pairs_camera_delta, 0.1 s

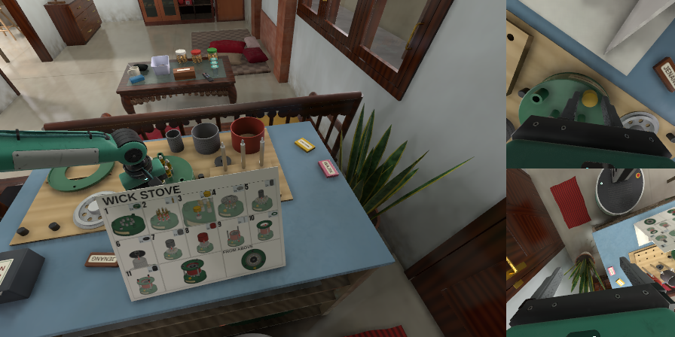R 426 -96 272, 0 68 73, -100 0 0, 110. L -307 87 718, 0 67 74, -82 43 -39, 42. Base. Head 0 47. Camera 678, 0 -68 -73

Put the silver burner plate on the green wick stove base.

R: position x=+0 y=+0 z=+0 rotation rx=+0.1 ry=+0.0 rz=+0.0 | L: position x=+0 y=-18 z=-18 | base forward=+0 left=+0 turn_left=+0.0 | head pan=-0.1 tilt=-0.1
